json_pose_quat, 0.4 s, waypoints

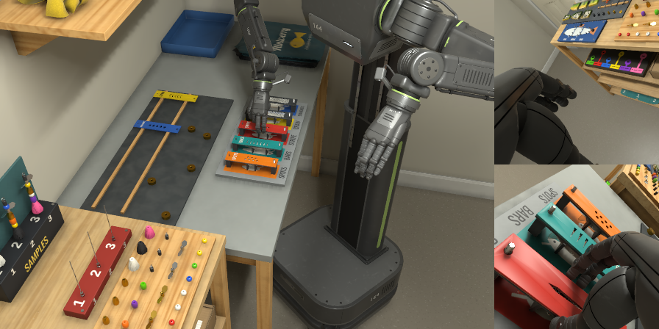R 221 -180 875, 0 3 -100, 77 64 2, 38, tips 12 11 105, 20 62 106, 5 62 106, -9 36 47, -18 35 43. L 381 389 1221, 0 0 -100, -99 -17 0, 81, tips 13 10 103, 18 -89 104, 3 -90 105, -11 -90 102, -24 -88 86. Base. Camera 1077 913 1963, -43 -60 -67, -80 60 -2
{"right": {"position": [0.221, -0.180, 0.875], "rotation": [0.005, -0.423, -0.906, -0.012], "gripper": 0.038, "thumb": [0.012, 0.011, 0.105], "index": [0.020, 0.062, 0.106], "middle": [0.005, 0.062, 0.106], "ring": [-0.009, 0.036, 0.047], "little": [-0.018, 0.035, 0.043]}, "left": {"position": [0.381, 0.389, 1.221], "rotation": [0.000, -0.765, 0.644, 0.001], "gripper": 0.081, "thumb": [0.013, 0.010, 0.103], "index": [0.018, -0.089, 0.104], "middle": [0.003, -0.090, 0.105], "ring": [-0.011, -0.090, 0.102], "little": [-0.024, -0.088, 0.086]}, "base": [0.000, 0.000, 0.000]}

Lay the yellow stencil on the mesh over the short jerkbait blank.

{"right": {"position": [0.221, -0.180, 0.876], "gripper": 0.049, "thumb": [0.013, 0.008, 0.105], "index": [0.020, 0.070, 0.106], "middle": [0.005, 0.070, 0.106], "ring": [-0.009, 0.034, 0.053], "little": [-0.018, 0.034, 0.048]}, "left": {"rotation": [0.001, -0.765, 0.644, 0.002]}}
